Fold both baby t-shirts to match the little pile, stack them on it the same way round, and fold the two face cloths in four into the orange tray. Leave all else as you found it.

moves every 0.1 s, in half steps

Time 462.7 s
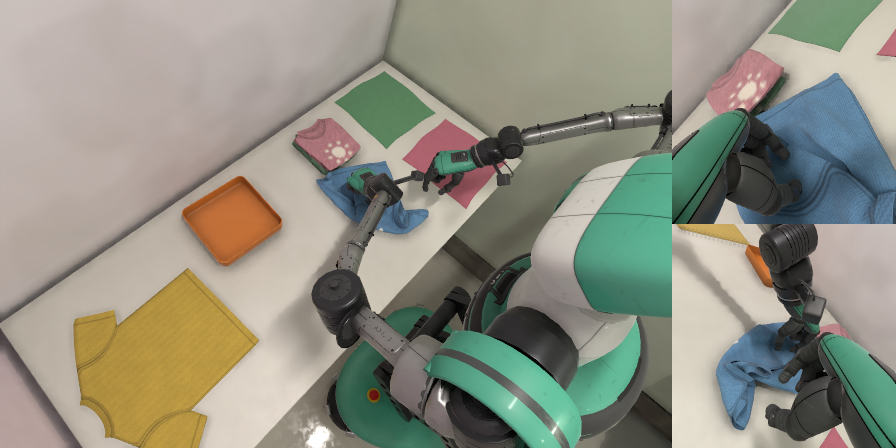C562 R583717391488599488401490511016t515525624i515568625m506544574r490540566l479539560e685629387 L541741403507600503540500408014t515474624i515432626m506457574r490459566l479461560e515675302

L501506499
L500506500
L500506500
L500506500
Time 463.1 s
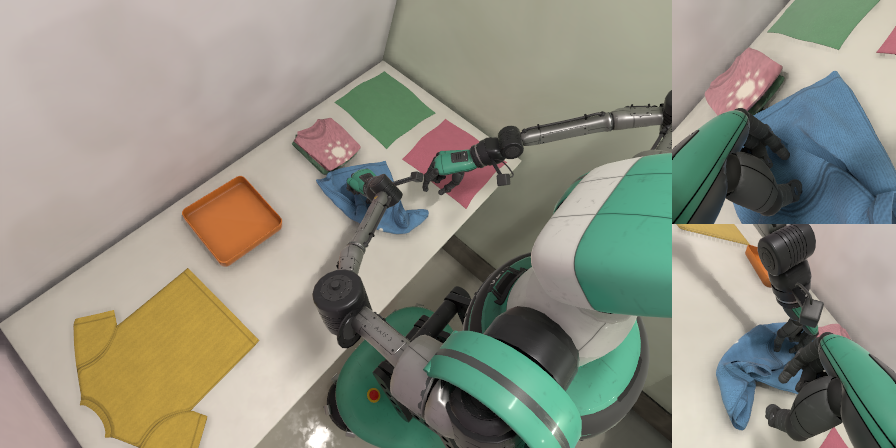C562 R583717391488599488401490511016t515525624i515568625m506544574r490540566l479539560e685629387 L541742403507600503540500408014t515474624i515433625m506457574r490459566l479461560e516675302

Lt500501500
L501506499
Li499499500
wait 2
Lt500495500i500504500
L499506499
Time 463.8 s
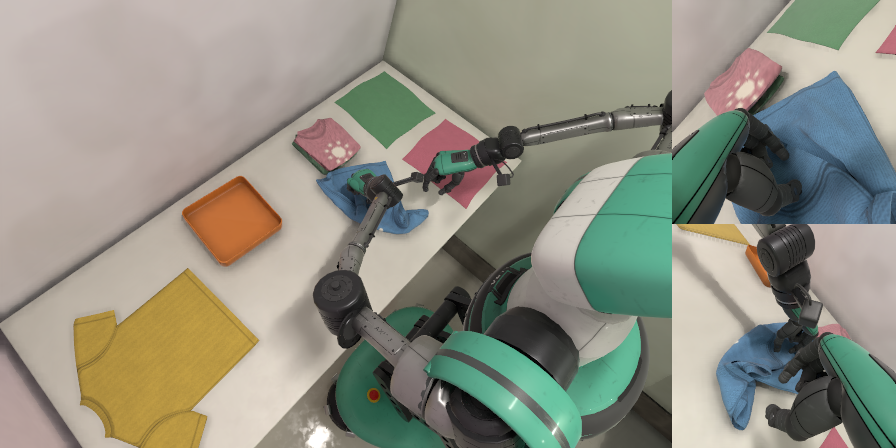C562 R583717391488599488401490511016t515525624i515568625m506544574r490540566l479539560e685629387 L541743403506600503540501408012t515473624i515433625m506457574r490459566l479461560e516675302

Li501505500
Lt500496500i501505500
Lt500496500i501505500
Lt500495500i500505500
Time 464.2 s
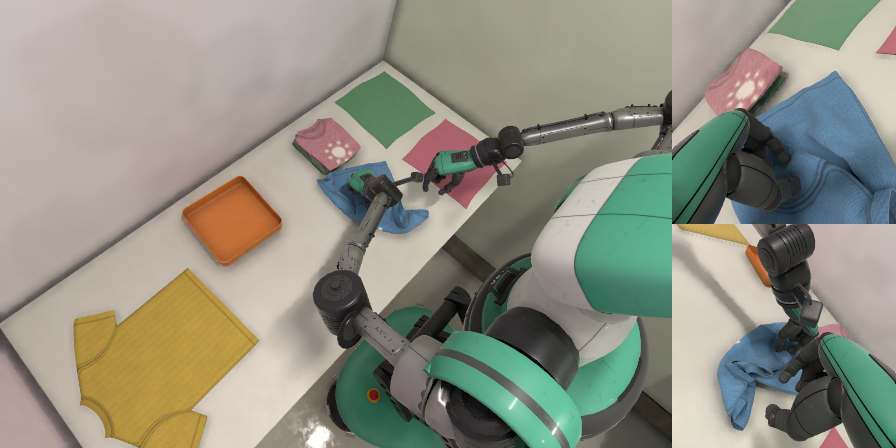C562 R583717391488599488401490511016t515525624i515568625m506544574r490540566l479539560e685629387 L541743403507600504540501408006t515469625i516438626m506457574r490459566l479461560e516675302

L500508497t500495500i500506500
Lt500494500i501506500
Lt500494500i501507500
L499508499t500493499i500502499
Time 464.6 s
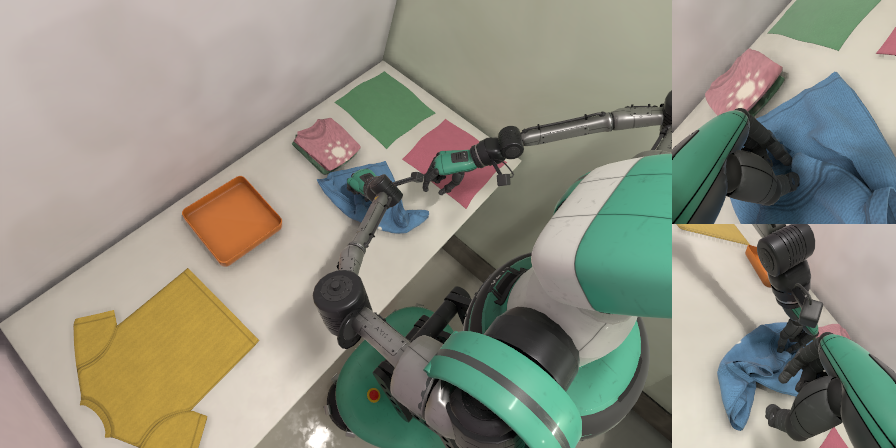C562 R583717391488599488401490511016t515525624i515568625m506544574r490540566l479539560e685629387 L541742403506600504540501408001t515465625i516441627m506457574r490459566l479461560e516675302

Lt500493499
L500508497t500493499
L500506497t500494500
Lt500494500
